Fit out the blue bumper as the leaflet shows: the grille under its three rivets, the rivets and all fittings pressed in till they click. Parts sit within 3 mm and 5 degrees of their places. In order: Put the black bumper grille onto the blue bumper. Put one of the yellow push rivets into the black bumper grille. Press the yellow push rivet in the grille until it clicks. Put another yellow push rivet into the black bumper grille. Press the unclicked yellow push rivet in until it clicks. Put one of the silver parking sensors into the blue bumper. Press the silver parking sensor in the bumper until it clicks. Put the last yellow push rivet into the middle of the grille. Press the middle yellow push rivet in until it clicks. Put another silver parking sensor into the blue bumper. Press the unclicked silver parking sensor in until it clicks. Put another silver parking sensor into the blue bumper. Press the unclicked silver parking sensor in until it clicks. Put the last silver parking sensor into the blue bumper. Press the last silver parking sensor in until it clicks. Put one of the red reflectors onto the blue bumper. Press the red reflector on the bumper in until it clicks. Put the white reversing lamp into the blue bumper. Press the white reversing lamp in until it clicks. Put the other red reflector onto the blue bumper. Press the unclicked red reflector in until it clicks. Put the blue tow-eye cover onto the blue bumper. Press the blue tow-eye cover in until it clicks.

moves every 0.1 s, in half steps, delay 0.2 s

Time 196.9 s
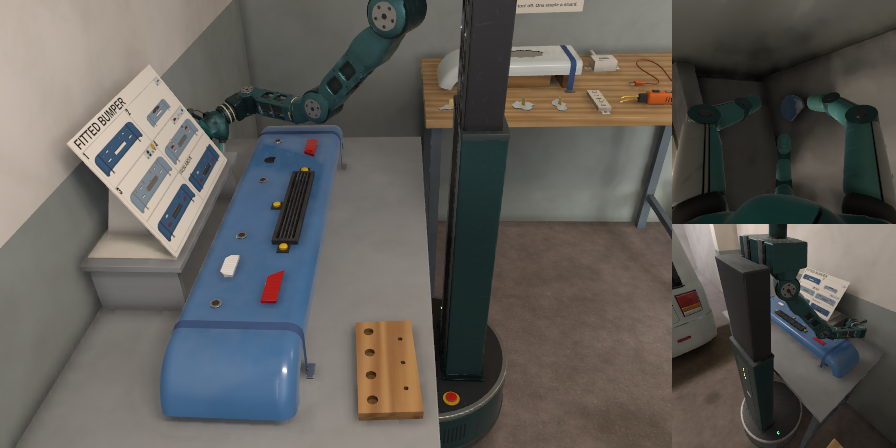C534 R391695624451579463564561547062t500461653i534520652m466520652e484651617

hold
hold
R495510491
R489520484
R488524484
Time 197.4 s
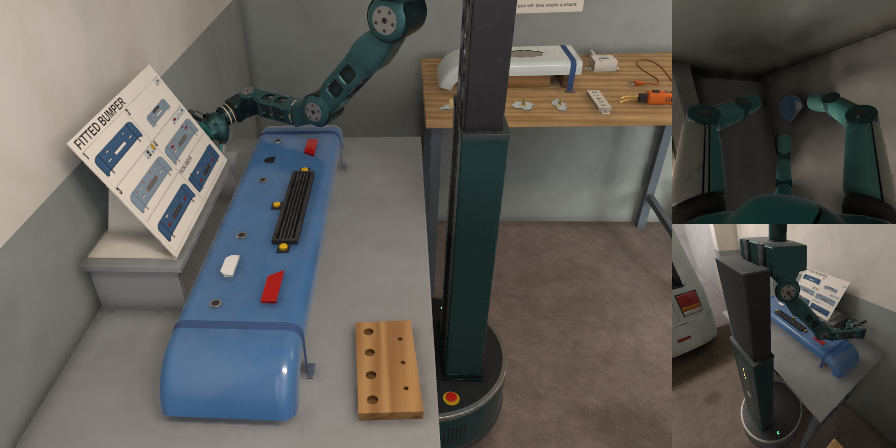C534 R391695624451579463564561547062t500461653i534520652m466520652e484652617

R487522485
R488520488
R491516492
R493510495
R496506498
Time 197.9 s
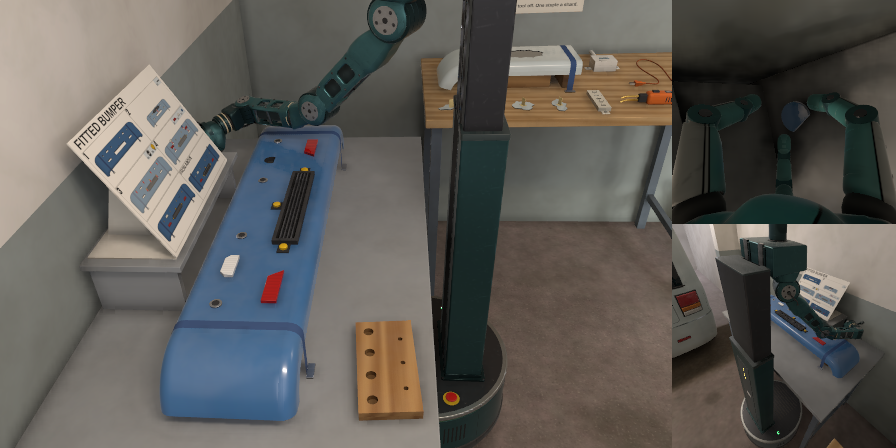C534 R387701620452579463564561547062t500461653i534520652m466520652e481650616

hold
R500502500
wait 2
Ri497499501m503498501
Ri498499501m502499501
Ri498499501m502499501
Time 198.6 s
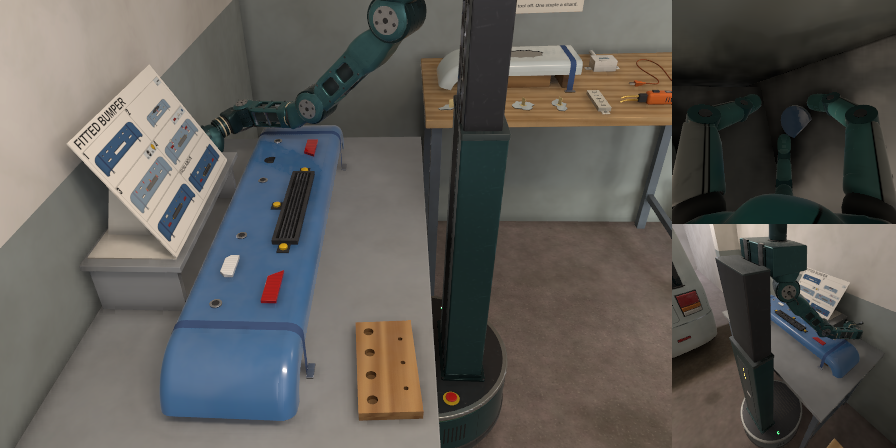C534 R386703620451579463564561547062t500461653i534520652m466520652e479649616

Ri497498500m503498500
Ri497498500m504498500
Ri496498500m504498500
Ri497498500m504498500
Ri496498500m504498500
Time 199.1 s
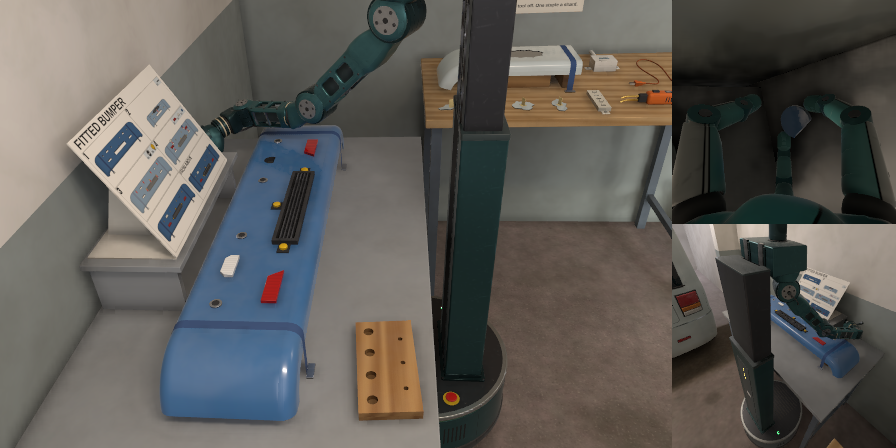C534 R386703620451579463564561547056t500461653i530518653m470517653e479649616

Ri496498500m504498499
Rm505497499
Ri496498499
hold
hold
R500496500
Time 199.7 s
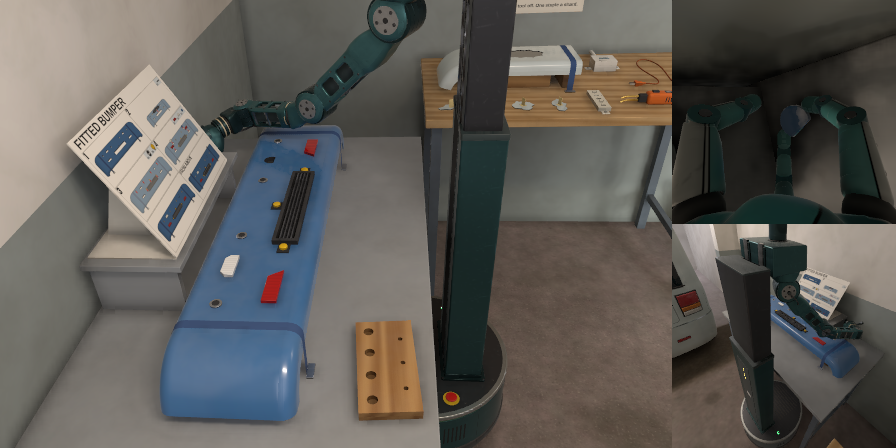C534 R386703620451579463564561547052t500461653i528516654m473515654e479649616

R500490500m504498499
R505486504
R511480509
R516478514
R517478516
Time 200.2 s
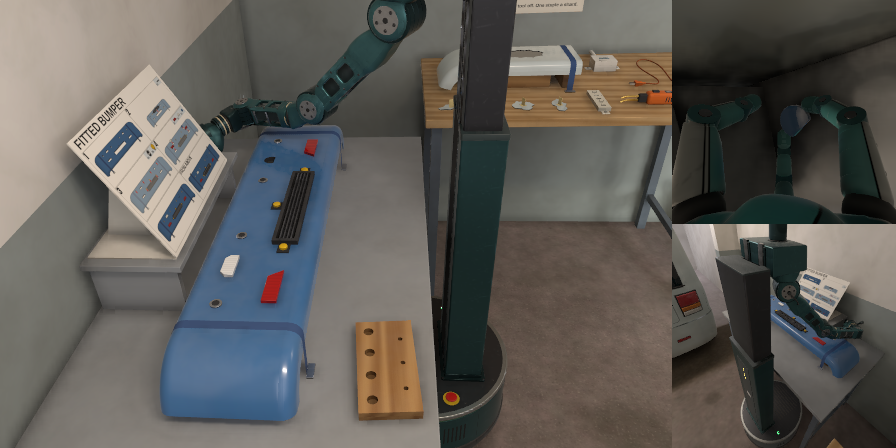C534 R387701620451579464564561547052t500461653i528516654m473516654e480650616

R514484513
R509490510
hold
R500498500
hold
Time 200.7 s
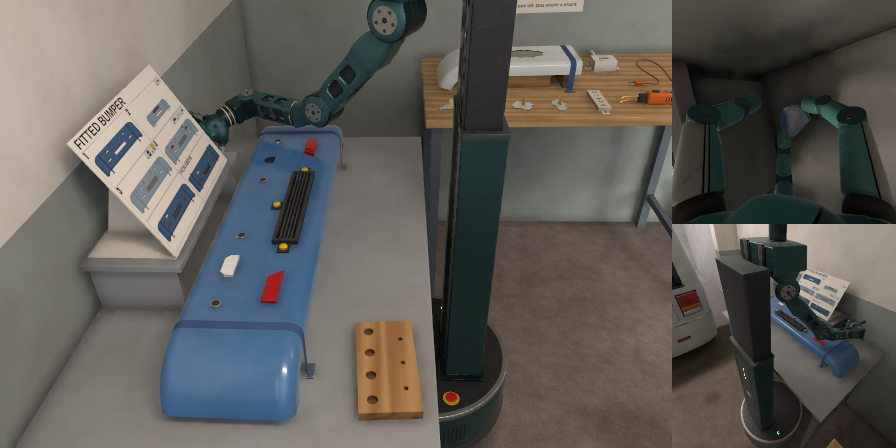C534 R390696624451579464564561547052t500461653i528516654m473516654e484652616

hold
hold
R500494500e500492500
R500482500e500480500
R500468500e500468500
R502456501e500462500
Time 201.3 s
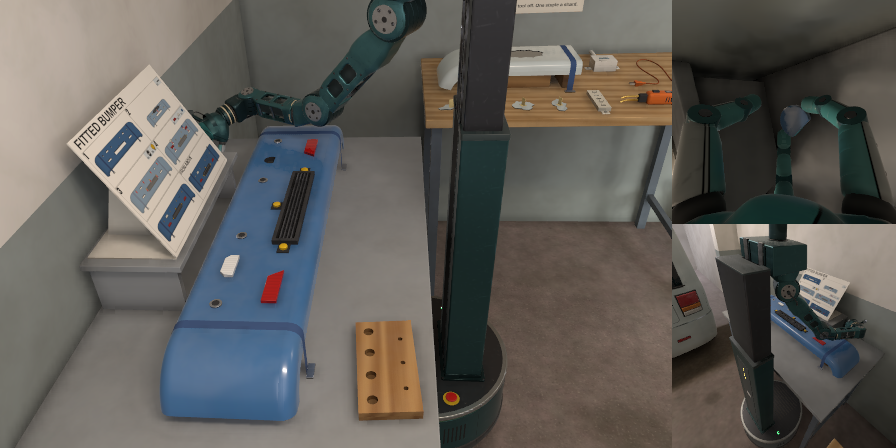C534 R390695624451579463564561547052t500461653i528516654m473516654e484651616

R502448501e500460500
R500450500e500460500
R500458500e500460500
R500462500e500460500
R500460500e500460500
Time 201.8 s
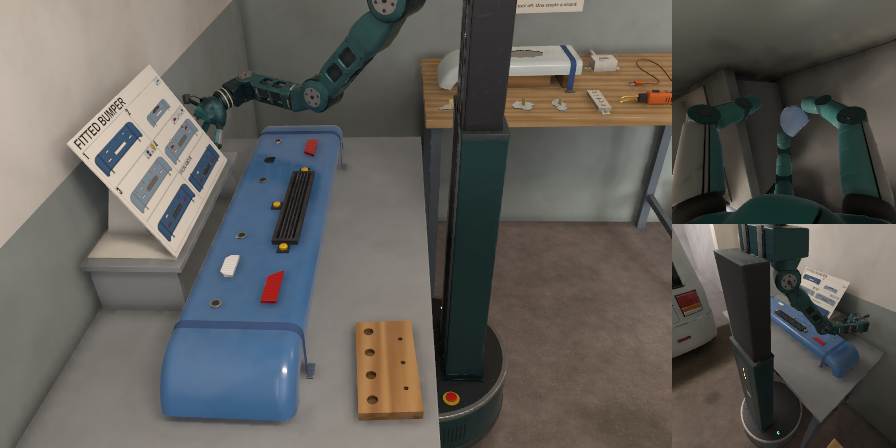C534 R391682624451579463564561547052t500461653i528516654m473516654e484641616

R500458500e500460500
R501460498e500460500
R501462498e500458500
R500460500e498456499
R500458500e497456501
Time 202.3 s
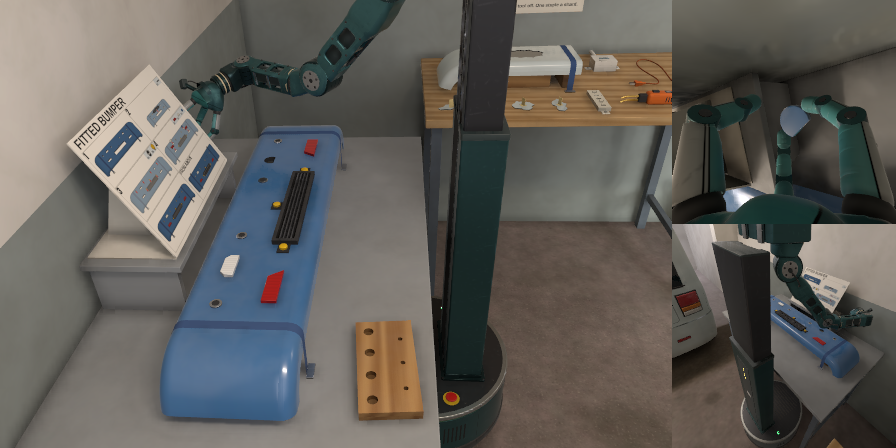C534 R391671624451579463564561547052t500461653i528516654m473516654e484630616

R500456500e500456500
R500460500e500456500
R500468500e497456501
R500480500e497468501
hold
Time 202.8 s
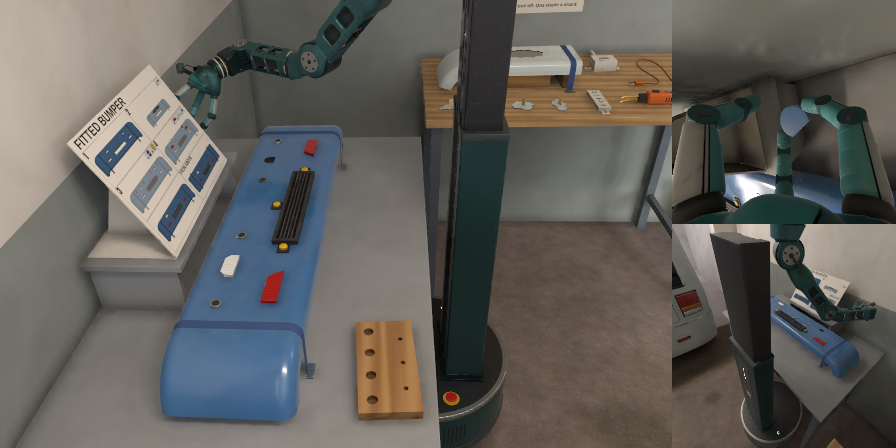C534 R391660624451579463564561547052t500461653i528516654m473516654e484618616

hold
hold
hold
hold
B494500500
B481500500
